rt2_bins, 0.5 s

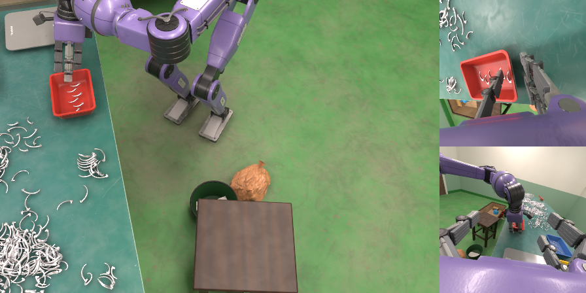R 336 -295 996, 64 77 -7, 77 -64 2, 128. L 562 -135 791, 42 4 -91, -66 -67 -34, 44. Camera 1123 620 1771, -49 -21 -85, -48 87 6

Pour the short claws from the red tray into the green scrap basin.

0 128 128 128 128 128 128 0 128 128 128 128 128 128 254
